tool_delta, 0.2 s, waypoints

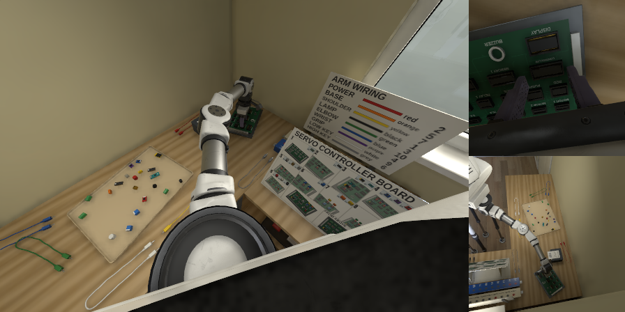R 53 627 686, 0 100 -1, -32 -1 -95, 54. Base. Head -15 55. Camera 688, 0 82 57, 100 0 0

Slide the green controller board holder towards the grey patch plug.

R499499501500499503500 B500500500
